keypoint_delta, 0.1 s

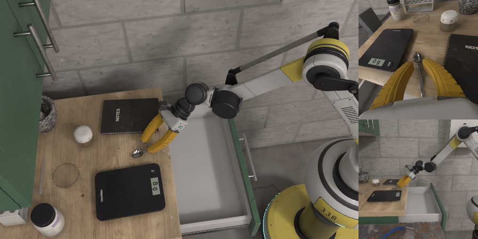R -148 1119 640, -68 62 -39, -50 0 87, 26. Camera 2055, -3 83 56, 100 3 0

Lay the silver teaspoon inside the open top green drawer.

R500505501498501502502501494
